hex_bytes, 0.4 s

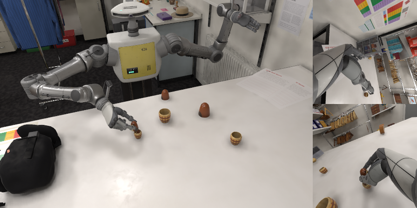R -135 674 753, 83 56 1, 1 0 -100, 11, tips 16 32 134, 17 71 135, 7 48 68, -11 46 60. L 481 444 1300, -12 -9 -99, -91 -39 15, 104, tips 9 10 133, 25 -112 135, 6 -113 135, -11 -113 131. Base. Camera 1715, -3 60 80, 100 5 0

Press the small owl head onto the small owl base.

81A7A28858467F37D0FFF800800800800800800800800800800800800800800800800800800000800800800800800800800800800800800800800800800
